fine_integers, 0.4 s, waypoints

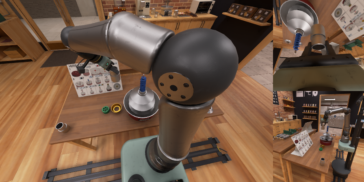R 439 197 392, 32 -42 -85, 80 60 0, 46. Base. Camera 8 138 710, 63 -10 -77, -16 -99 0
43917,19707,39187,11715,23471,-3308,4602,0,0,0

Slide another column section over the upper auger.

39823,5899,47340,15196,21677,-4425,3599,3,-17,0
